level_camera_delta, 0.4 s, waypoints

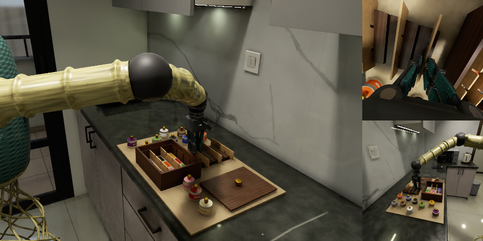R 77 593 1096, 1 100 1, -85 1 -52, 16. Base. Camera 656, 1 39 92, 100 -3 0

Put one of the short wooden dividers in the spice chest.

R500505500500500500484 B500500500
